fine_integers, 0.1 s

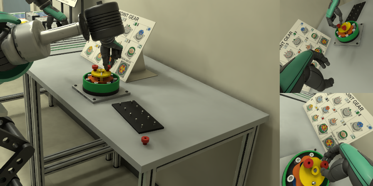R 519 -20 963, -1 1 -100, 80 60 0, 18, tips 15 31 124, 24 63 126, 6 64 125, -10 43 56, -22 42 51. L 431 263 1022, 0 0 -100, -74 67 0, 36, tips 15 -21 125, 24 -72 126, 6 -72 125, -10 -40 66, -21 -39 59. Base. Camera -218 -1182 1469, 56 71 -41, 80 -59 7
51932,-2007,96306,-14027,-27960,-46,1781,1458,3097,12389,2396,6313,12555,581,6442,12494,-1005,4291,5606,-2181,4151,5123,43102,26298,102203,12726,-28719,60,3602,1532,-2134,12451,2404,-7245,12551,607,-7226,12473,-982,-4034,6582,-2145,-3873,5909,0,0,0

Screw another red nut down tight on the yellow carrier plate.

51959,-2090,96265,-19478,-24610,-33,295,1652,4664,11895,2209,5282,12235,557,5681,12197,-1014,4331,5579,-2121,4075,5140,43097,26252,102271,12729,-28727,57,3635,1494,-2161,12441,2405,-7236,12552,609,-7232,12470,-983,-4033,6590,-2124,-3876,5917,-5,-4,-1
